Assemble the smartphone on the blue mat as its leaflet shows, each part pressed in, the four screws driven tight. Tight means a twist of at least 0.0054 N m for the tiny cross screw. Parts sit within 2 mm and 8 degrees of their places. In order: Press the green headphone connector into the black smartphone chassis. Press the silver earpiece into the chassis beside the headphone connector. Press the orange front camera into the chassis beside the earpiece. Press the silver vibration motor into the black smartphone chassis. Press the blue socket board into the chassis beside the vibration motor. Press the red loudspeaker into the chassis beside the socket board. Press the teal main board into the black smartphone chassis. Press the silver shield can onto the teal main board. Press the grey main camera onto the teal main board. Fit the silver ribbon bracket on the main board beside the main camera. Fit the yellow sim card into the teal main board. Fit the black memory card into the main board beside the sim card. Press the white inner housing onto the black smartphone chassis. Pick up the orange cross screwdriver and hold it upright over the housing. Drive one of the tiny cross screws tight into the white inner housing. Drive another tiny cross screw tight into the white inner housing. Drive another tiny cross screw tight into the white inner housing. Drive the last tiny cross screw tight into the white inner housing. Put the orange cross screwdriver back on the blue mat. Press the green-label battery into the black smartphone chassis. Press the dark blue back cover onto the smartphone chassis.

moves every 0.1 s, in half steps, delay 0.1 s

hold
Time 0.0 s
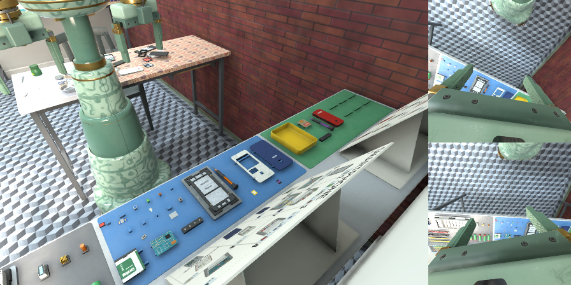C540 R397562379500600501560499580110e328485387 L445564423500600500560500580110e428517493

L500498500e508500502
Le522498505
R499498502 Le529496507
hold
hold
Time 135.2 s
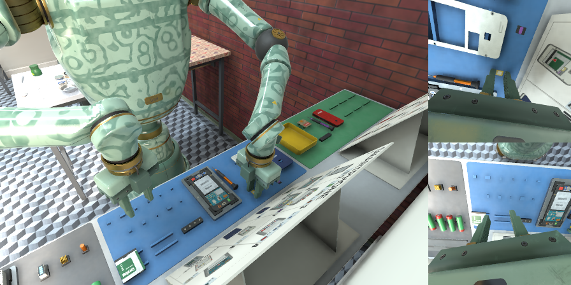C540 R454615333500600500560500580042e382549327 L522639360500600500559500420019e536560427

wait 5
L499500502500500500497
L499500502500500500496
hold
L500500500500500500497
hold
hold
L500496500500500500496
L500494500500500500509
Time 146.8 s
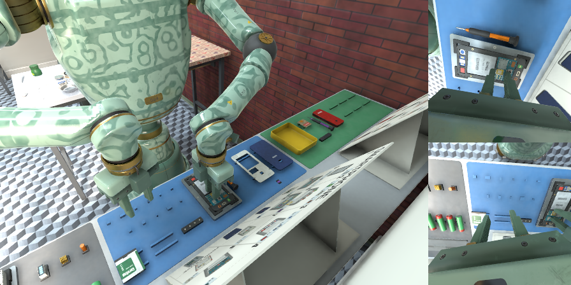C540 R454615333500600500560500580042e382549327 L493634356500600500560500420020e526560418

hold
L513490504
L529482509
L552486516
L571494522
L584498526
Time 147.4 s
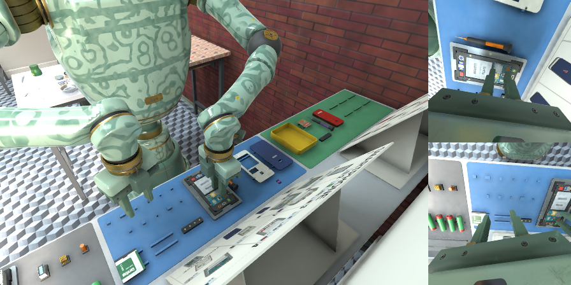C540 R454615333500600500560500580042e382549327 L499632358500600499559499420020e531559421

L592500526
L594500527500502500500
L592498528
L588498527
L585500524501500498500
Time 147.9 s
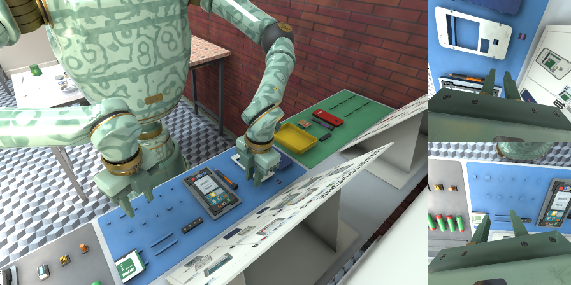C540 R454615334500600500560500580042e382549327 L523632365500600499559500419020e542557432

L573504522
L555510517
L531514509
L511518504
L502512501
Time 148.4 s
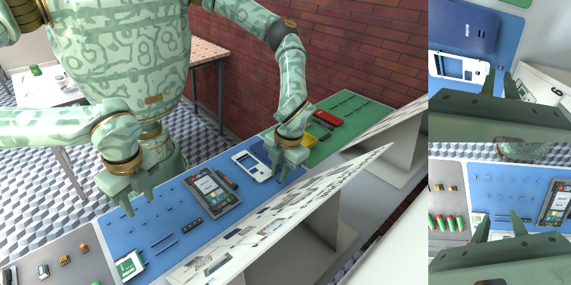C540 R454615334500600500560500580042e382549327 L540634369500600500559500419020e546557438

L500504500
L499500502500502500500
hold
L500500500500500500500
L498500499
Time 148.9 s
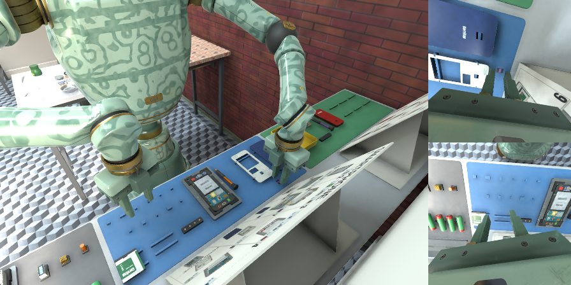C540 R454615334500600500560500580042e382549327 L541636369500600500558500419020e545558438

hold
hold
hold
L500500500
L500504500
L499508502
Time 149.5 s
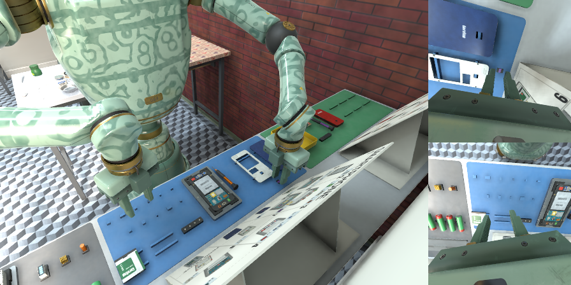C540 R454615334500600500560500580042e382549327 L541636369500600500558500419020e545558438

L499510502e499498498
L500510500
L500506500
L499506502
L499504502
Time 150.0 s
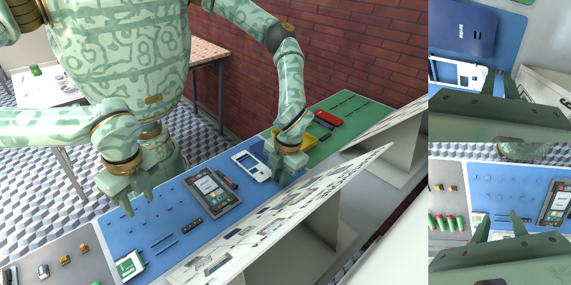C540 R454615333500600500560500580042e382549327 L541639369500600500558500419020e544559437

L500504500
L500504500
L500498500
hold
hold
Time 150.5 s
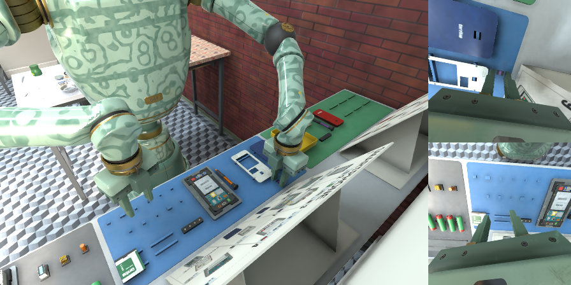C540 R454615334500600500560500580042e382549327 L541639369500600500558500419020e544559437

L499500502
hold
hold
L500500500500500500497
hold
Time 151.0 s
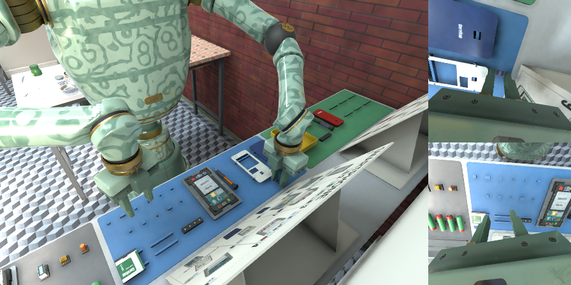C540 R454615334500600500560500580042e382549327 L541639369500600500558500419018e544559437

L499498502500500500497
hold
hold
L500500500
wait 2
L500496500
L500494500
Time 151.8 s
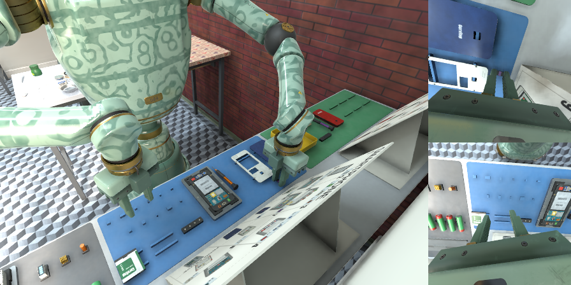C540 R454615334500600500560500580042e382549327 L541639369500600500558500419015e544559437

L499490502
L498488501
L498488499
L500490500
hold
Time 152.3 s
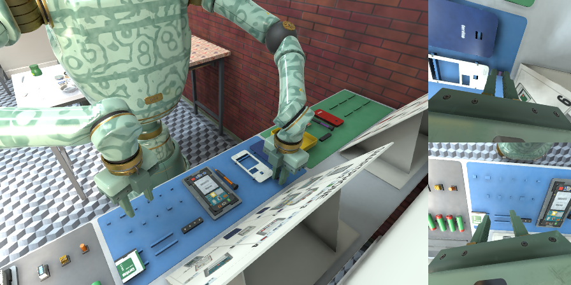C540 R454615334500600500560500580042e382549327 L541637369500600500558500419015e545558438

hold
hold
L490484497
L477470493
L452476485
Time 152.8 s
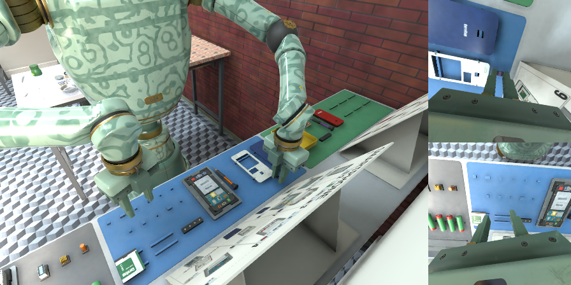C540 R454615334500600500560500580042e382549327 L539634369500600500558500419015e545557438

L427492480
L410500472
L404500471500498500500
L402498470
L404498473
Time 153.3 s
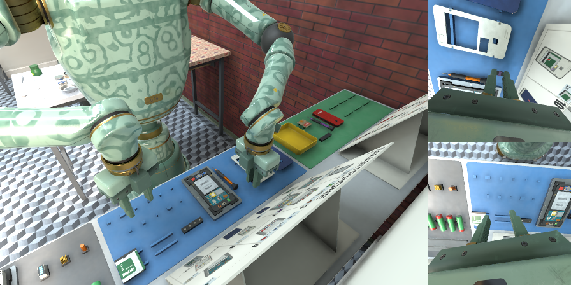C540 R454615333500600500560500580042e382549327 L518632362500600500559500419015e540557430

L406500473
L408500472
L420500475
L434500482
L459506490
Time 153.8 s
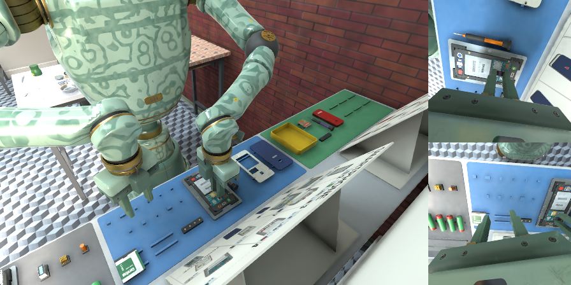C540 R454615333500600500560500580042e382549327 L495633355501600500559500419015e528559418

L480510496
L492510500
L496504499
hold
L500498500
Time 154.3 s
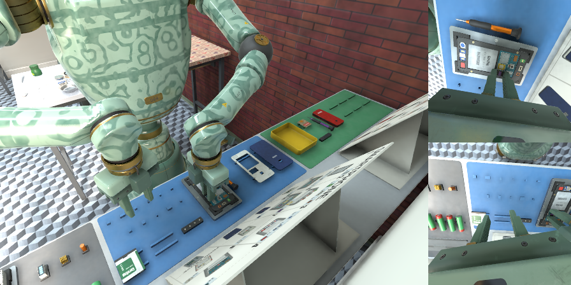C540 R454615334500600500560500580042e382549327 L490634354500600500559500419015e523560416

hold
hold
L500500500500498500500
hold
hold
L499498502
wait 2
L500502500
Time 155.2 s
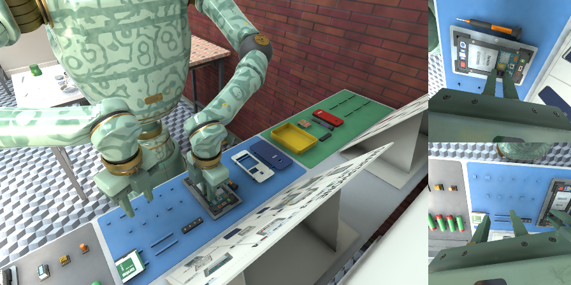C540 R454615333500600500560500580042e382549327 L490634354500600500560500420015e523560416

L498506499
L498506501
hold
hold
L500500500
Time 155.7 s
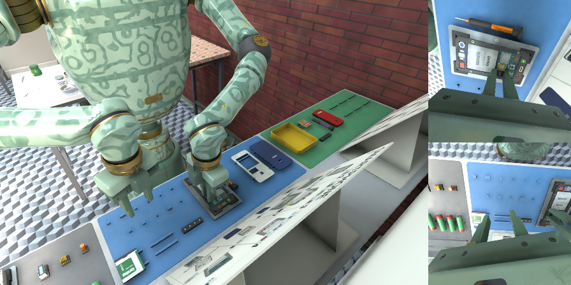C540 R454615334500600500560500580042e382549327 L490636354500600500560500420015e523561416

hold
hold
hold
L499500502500500500505
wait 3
L500496500
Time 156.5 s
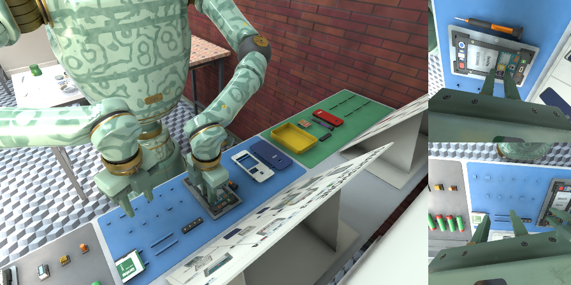C540 R454615333500600500560500580042e382549327 L490636354500600500560500420020e523561416

L500492500
L500490500
hold
hold
hold
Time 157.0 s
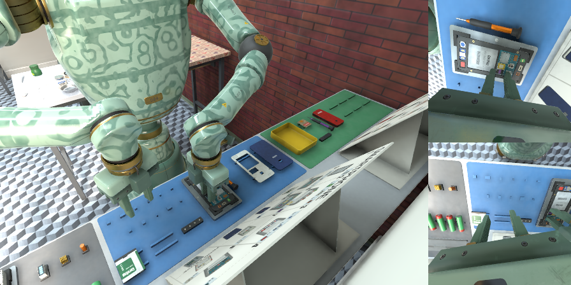C540 R454615333500600500560500580042e382549327 L490634354500600500560500420020e523560416

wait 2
L507500504500502500480
L512500508
L510502507
L503504503
L500504500
L498504499
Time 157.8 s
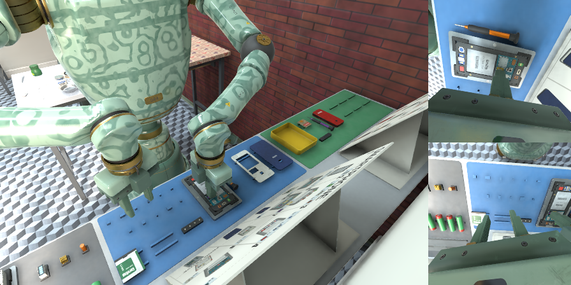C540 R454615334500600500560500580042e382549327 L492635355500600500559500419000e525561417

L500504500
L499504502
hold
hold
hold
R508498507 L506486508500496500540
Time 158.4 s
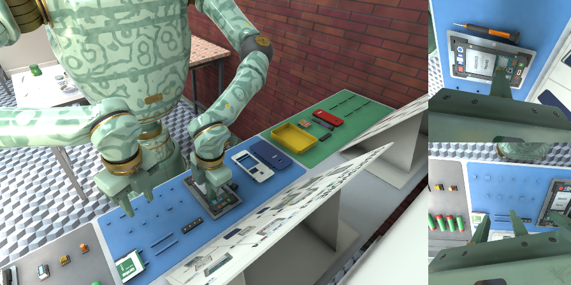C540 R454615334500600500560500580042e382549327 L492636355500600500559500419000e524561417

R517498514 L514472515500488500540
R519498514 L525476522500470500540e535480517
R514500510 L530492530499450502531e537486524
R506500506 L537498536499438502500
L542498542502436501500
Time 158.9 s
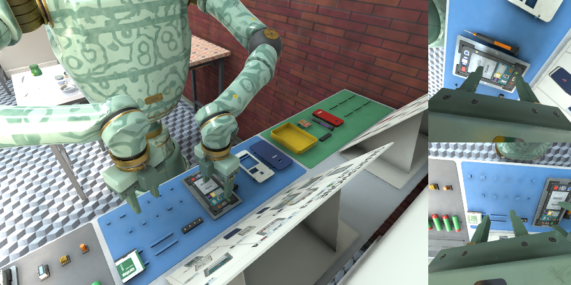C540 R457615336500600500560500580042e386549327 L497632359500600499575500434071e531558421

L543500545502436501500
L543500545500436500500
L545500545500436500500
L545500543500436500500
L543500543500436500500
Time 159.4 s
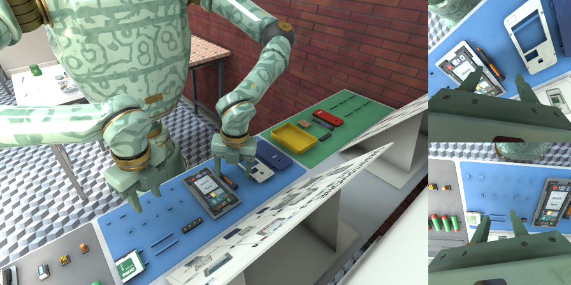C540 R457615336500600500560500580042e386549327 L508632371500600500599500489071e542556432

L543500545502436501500
L543498545502436501500
L542498540500440500500
L530500530500452500500
L516504517500468500500
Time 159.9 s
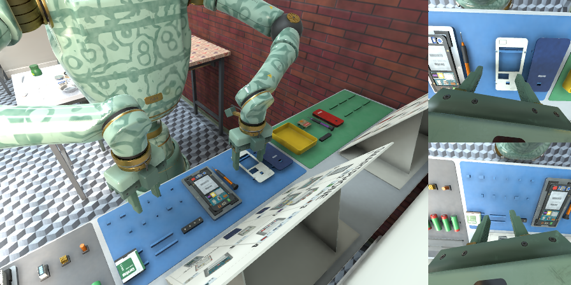C540 R457615336500600500560500580042e386549327 L520632382500600500588500547071e550554444

L508510509500484500500
L506516506
L505512506
L501504502
hold
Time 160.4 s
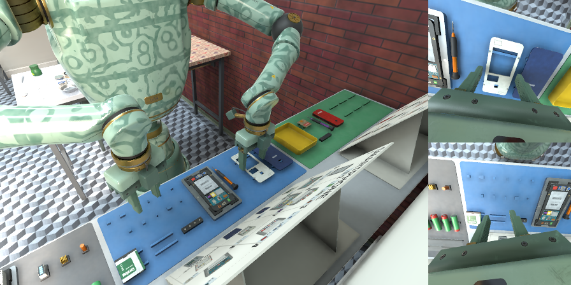C540 R457615336500600500560500580042e386549327 L523635385500600500580500560071e551555447

hold
L500500500
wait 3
R516506509500504500460
R536514519500510500460
R554522529500516500478
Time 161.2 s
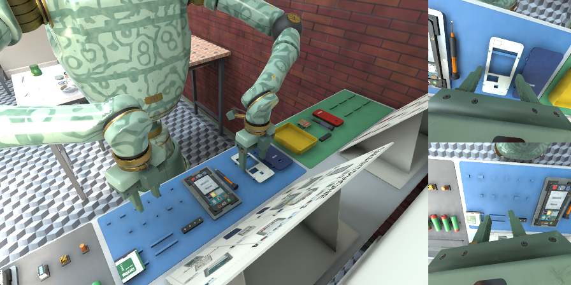C540 R459615337500600500561500579022e388550327 L523635385500600500580500559071e551555447

R567528535498518499500
R578532541498520499500
R583534542499524498500
R579532541499524498500
R570530538501522498500
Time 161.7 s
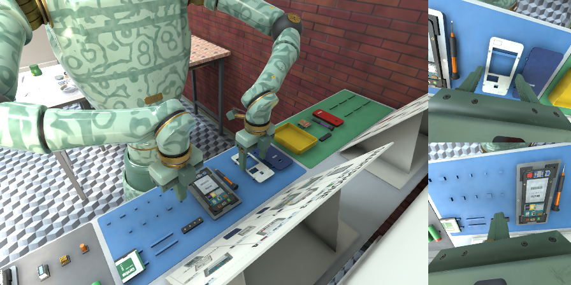C540 R477623346500600500574500567000e407555333 L523635385500600500580500559071e551555447

R558532535
R546534529498504499500
R531526520
R519518514
R508508507501500498500
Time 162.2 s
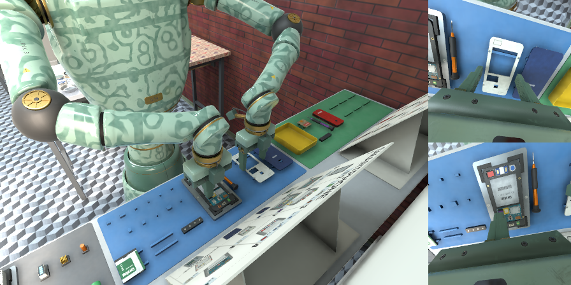C540 R492632354499600500581501559000e422560342 L523635385500600500580500559071e551555447

R501502502
R500500500
hold
hold
hold
hold
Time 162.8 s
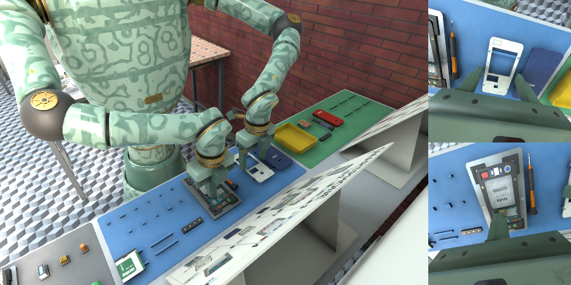C540 R493633355500600500581500559000e423561343 L523635385500600500580500559071e551555447

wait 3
R499500502
R498506501
R498510501
R500508500
R500504500
R499502502
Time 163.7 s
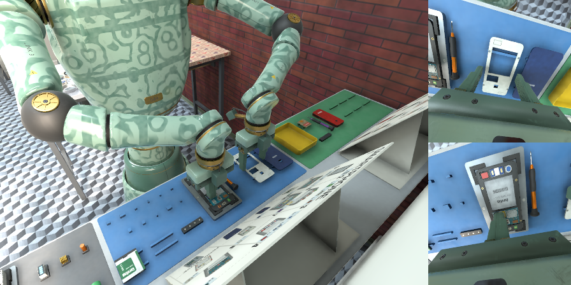C540 R493635355500600500581500559000e423562344 L523635385500600500580500559071e551555447

hold
R500502500
hold
hold
R499502498
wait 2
R499502498
hold
R499502496
hold
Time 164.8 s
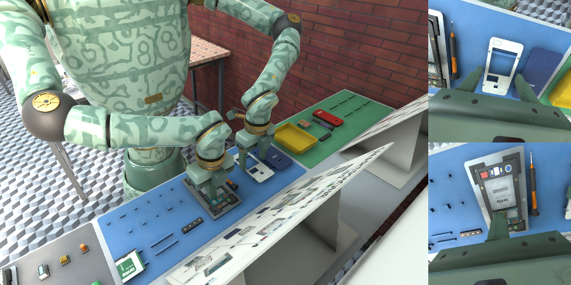C540 R493635355500600500581500559000e423562344 L523635385500600500580500559071e551555447

hold
hold
hold
R498494499500500500522
R496490499
R494488500
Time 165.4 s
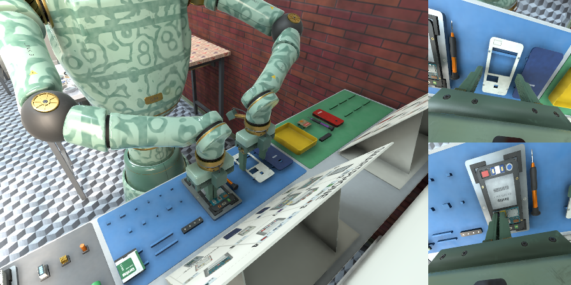C540 R493634354500600500581500559018e423562344 L523635385500600500580500559071e551555447

R491490501
R493494502
hold
hold
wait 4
R491480495500492500520
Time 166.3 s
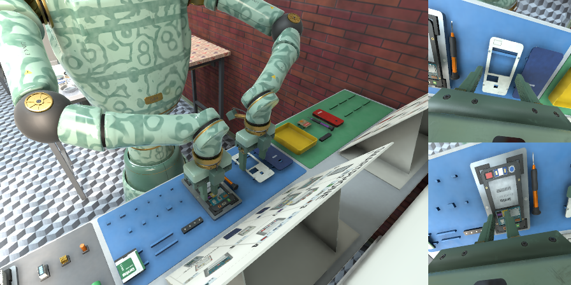C540 R491633355500600500581500559022e422561342 L523635385500600500580500559071e551555447

R482466490500484500500
R482474490498474499500
R485490493500468500500
R483496493500466500500
R480496490499464502500
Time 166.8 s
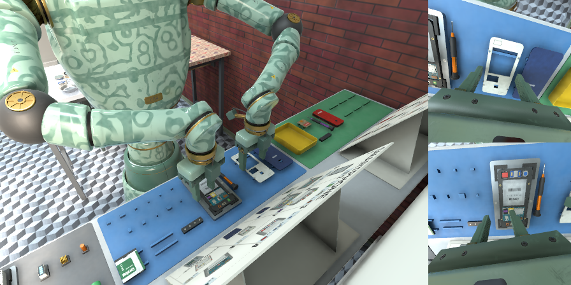C540 R488628352500600500567500575042e418559339 L523635385500600500580500559071e551555447

R478496489499464502500
R478496489500464500500
R476496489500464500500
R476496489500464500500
R478496489502464501500
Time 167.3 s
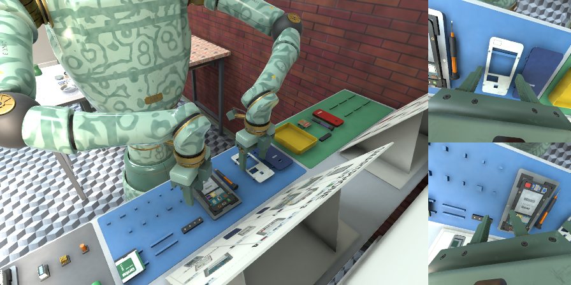C540 R482627349500600500537500593042e412558336 L523635385500600500580500559071e551555447

R479496487499464502500
R478494489499464502500
R478494489500464500500
R479496487500464500500
R477498487499466502500
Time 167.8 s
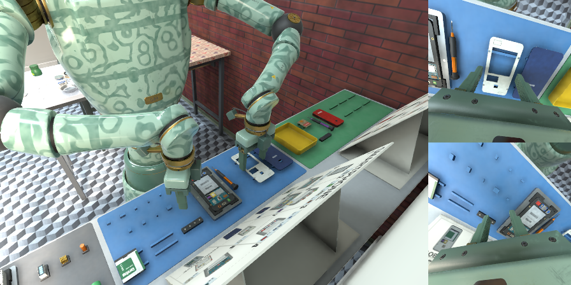C540 R476626346501600500504500600042e406558334 L523635385500600500580500559071e551555447

R478496489499466502500
R478494489500464500500
R478494489500464500500
R476496489500464500500
R479496487500464500500
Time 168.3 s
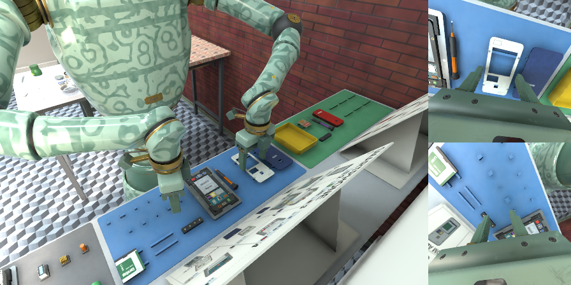C540 R470625343500600500470500596042e400557332 L523635385500600500580500559071e551555447

R479496487500464500500
R478496489499464502500
R478496489499464502500
R478494489500464500500
R476494489500466500500
